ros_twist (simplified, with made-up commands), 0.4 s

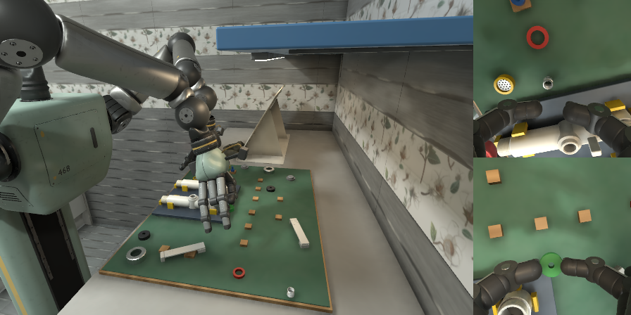R 558 -36 65, 37 -14 -92, -10 -99 10, 16, tips 0 -18 129, 23 84 143, 0 15 131, -23 83 142. L 441 169 52, 1 0 -100, 94 -34 1, 18, tips 0 19 129, 23 -99 132, 0 -17 131, -23 -97 134. Base. Camera 684 -533 397, -20 91 -37, 98 20 -2

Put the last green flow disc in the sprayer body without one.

right_twist: {linear: {x: -0.111, y: 0.111, z: 0.012}, angular: {x: 0.00, y: 0.00, z: 0.14}}
right_gripper: {position: 0.001}
right_thumb: {thumb_x: 0.000, thumb_y: 0.000, thumb_z: 0.000}
right_index: {index_x: 0.000, index_y: 0.003, index_z: -0.003}
right_middle: {middle_x: 0.000, middle_y: 0.000, middle_z: 0.000}
right_ring: {ring_x: 0.000, ring_y: -0.002, ring_z: 0.002}
left_twist: {linear: {x: -0.014, y: 0.015, z: -0.008}, angular: {x: -0.01, y: -0.01, z: 0.17}}
left_gripper: {position: 0.018}
left_thumb: {thumb_x: 0.000, thumb_y: 0.000, thumb_z: 0.000}
left_index: {index_x: 0.000, index_y: 0.001, index_z: 0.003}
left_middle: {middle_x: 0.000, middle_y: 0.000, middle_z: 0.000}
left_ring: {ring_x: 0.000, ring_y: -0.004, ring_z: -0.002}
cmd_vel: {linear: {x: 0.000, y: 0.000}, angular: {z: 0.000}}
